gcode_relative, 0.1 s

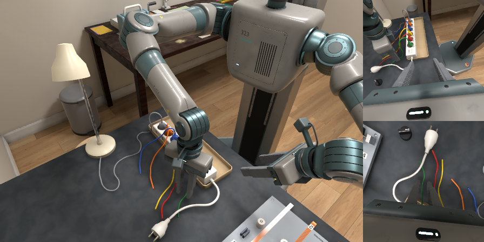R 624 95 29, 11 2 -99, 21 -98 0, 24. L 485 236 148, -13 -66 -74, -98 19 -1, 66. Camera 953 383 708, -55 -51 -66, -68 73 0

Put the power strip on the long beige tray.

T1 G91 G1 X-0.1 Y0.1 Z-2.2
